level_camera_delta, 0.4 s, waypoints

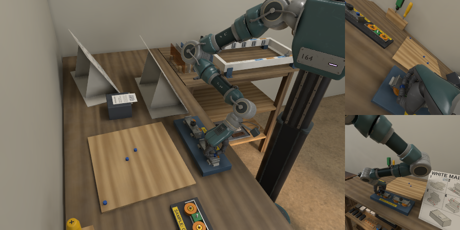R 193 713 684, 0 100 -2, -94 -1 -35, 2, tips 18 35 105, 18 58 107, 7 45 63, -10 43 56, -22 42 51. Base. Camera 754, 3 60 80, 100 -4 0

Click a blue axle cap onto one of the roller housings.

R499516506502500499498t504525484i505475484m500500499r500500500l500500500 B500500500
